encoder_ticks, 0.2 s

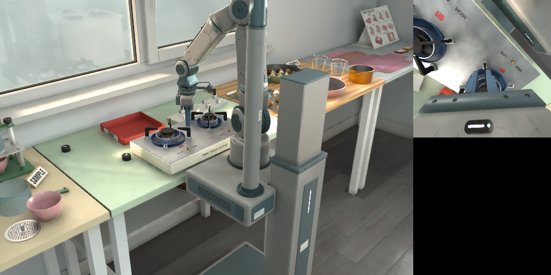R joints 17 -3 27 141 3 41 -37, 334 56 133, 1 1 -100, -71 70 0, 18. Torso joints 481. Base. Camera -801 1013 795, 66 -61 -44, -69 -73 -1
2242,2010,2360,3656,2080,2518,1627,18,481,0,0,2048

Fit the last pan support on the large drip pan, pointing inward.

2273,2032,2316,3603,2056,2558,1527,18,481,0,0,2048
